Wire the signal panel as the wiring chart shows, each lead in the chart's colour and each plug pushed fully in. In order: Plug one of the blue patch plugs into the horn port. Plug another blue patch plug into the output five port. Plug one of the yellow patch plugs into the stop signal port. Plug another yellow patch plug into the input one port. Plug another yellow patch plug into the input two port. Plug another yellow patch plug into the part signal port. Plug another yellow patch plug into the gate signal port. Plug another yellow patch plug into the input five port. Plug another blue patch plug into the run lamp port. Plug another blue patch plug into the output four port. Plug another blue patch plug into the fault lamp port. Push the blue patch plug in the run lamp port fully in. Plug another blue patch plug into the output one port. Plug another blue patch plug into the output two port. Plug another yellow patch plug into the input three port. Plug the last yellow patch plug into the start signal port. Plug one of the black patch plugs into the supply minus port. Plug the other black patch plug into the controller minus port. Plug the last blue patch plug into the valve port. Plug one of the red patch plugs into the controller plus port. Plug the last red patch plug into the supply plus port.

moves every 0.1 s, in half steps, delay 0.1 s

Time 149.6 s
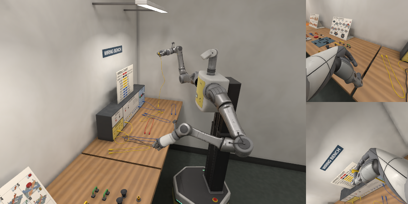C521 R516567779446516417420520556000t518539622i519562624m507549569r489547561e590633771 L510682521464580548581500559012t516470622i518429623m506453580r489457571e632654482

R452536399501500496500t502506498i501492496
R456554407501498496500t502507498i501491496m500500499
R461570415501498496500t502509497i502490495
R464584425502498494500t502510497r500500499e495564468
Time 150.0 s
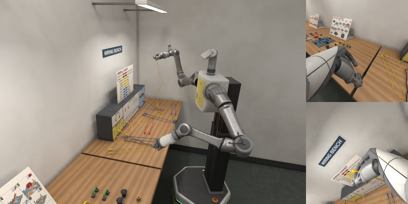C521 R505577758447519417420522556000t518539622i519561624m507549568r489547561e588645767 L510682521464580548581500559012t516470622i518429623m506453580r489457571e632654482

R468592431502498494500t502511496i502489494e499568463
R469594435505498493500t502509497i502490495e503564463
R470596438505498491500t502505498i501494497
R473596436508496490500
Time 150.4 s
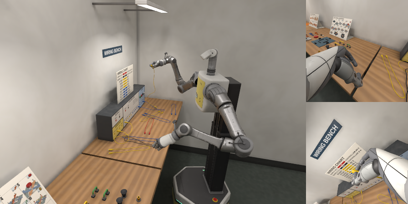C521 R497598743449524417421524556000t518539622i519561623m507549568r489547560e589659758 L510682521464580548581500559012t516470622i518429623m506453580r489457571e632654482

R473594434510496491500t502504499i501495498
R474592433511496489500t502506498i501494497
R475592431511496489500t502505498
R475592429511496489500t502506498i501493497e497540463
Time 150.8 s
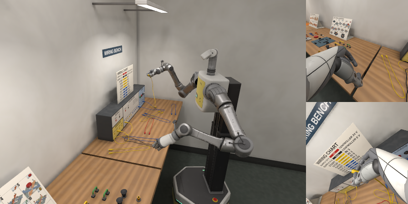C521 R491620728454533418421527555000t518539622i519562624m507549568r489547560e591668752 L510682521464580548581500559012t516470622i518429623m506453580r489457571e632654482

R476590427511496489500t502505498i501494497
R476588427511500487500t502506498i501493497
R477588425514508484500t502508498i502492496
R477588423518524481500t502509497i502491495
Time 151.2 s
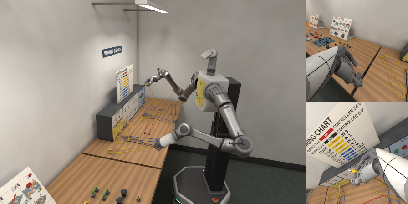C521 R485641712458544421423530557000t518539622i519561624m507549568r489547560e589675743 L510682521464580548581500559012t516470622i518429623m506453580r489457571e632654482

R480588422519540477500t502510497i502490495
R481586420517548477500t502511496i502489494
R478586421514548475500
R476588421510548472500
